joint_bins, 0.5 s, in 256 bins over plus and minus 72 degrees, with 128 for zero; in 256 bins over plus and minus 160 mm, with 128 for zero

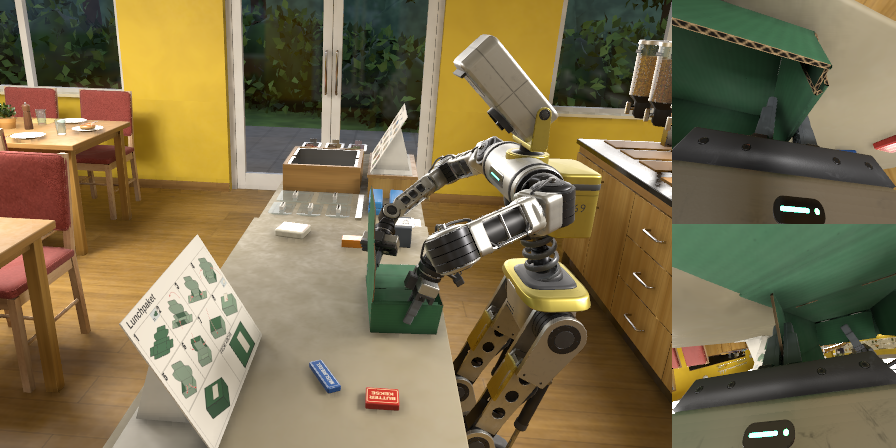R joints 29 67 -62 107 115 -29 -69, 397 -171 44, 30 76 -57, -93 36 0, 2. L joints 82 36 -118 133 41 -76 109, 326 113 47, 35 -2 -94, 1 100 -2, 21. Torso joints 415. Base. Camera 540 1404 762, -2 -94 -34, -100 1 3

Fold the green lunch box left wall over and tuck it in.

128 128 128 128 128 128 128 0 128 128 129 128 129 128 128 19 128 128 128 128
